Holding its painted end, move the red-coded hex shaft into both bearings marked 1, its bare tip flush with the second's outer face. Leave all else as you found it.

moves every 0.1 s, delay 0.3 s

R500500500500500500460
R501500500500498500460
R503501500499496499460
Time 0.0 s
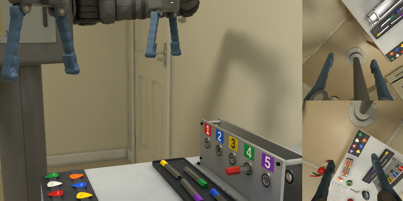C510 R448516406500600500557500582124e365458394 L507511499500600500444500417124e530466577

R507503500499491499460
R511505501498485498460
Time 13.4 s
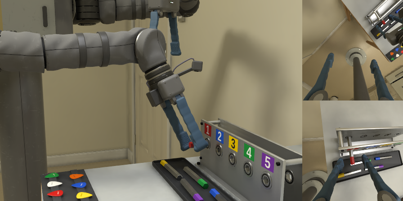C510 R522560439544589486529472408066e413504425 L507511499500600500444500417124e530466577

R497496500
R494491501
R488483501
R482475502
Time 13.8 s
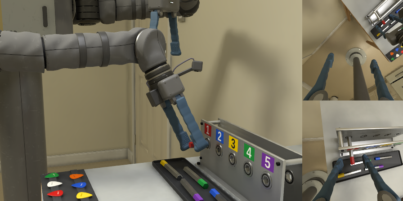C510 R522560439544589486529472408066e413503425 L507511499500600500444500417124e530466577

R478468502
R476467502
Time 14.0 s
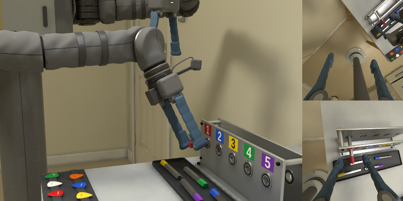C510 R521559439544589486529472408066e412503423 L507511499500600500444500417124e530466577

R479470502
R483476502
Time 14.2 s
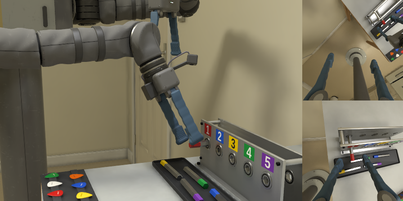C510 R519555440544589486528471409066e411502422 L507511499500600500444500417124e530466577

R490486502
R495494501
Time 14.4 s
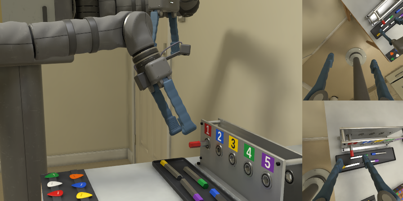C510 R514550440544589486528471409066e408500418 L507511499500600500444500417124e530466577

hold
hold
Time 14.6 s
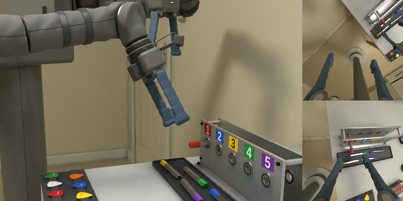C510 R511545440544589486528471409066e406497416 L507511499500600500444500417124e530466577

hold
hold
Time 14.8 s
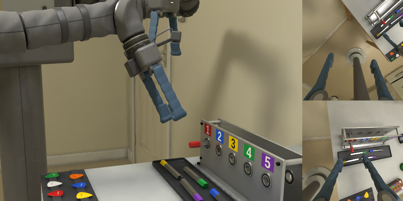C510 R510543441544589486529471408066e406496415 L507511499500600500444500417124e530466577

hold
hold
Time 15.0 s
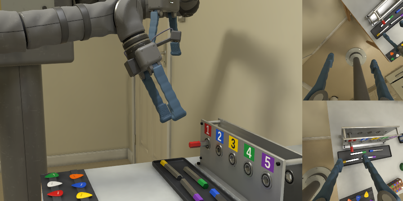C510 R510543441544589486529472408066e406496415 L507511499500600500444500417124e530466577

hold
hold
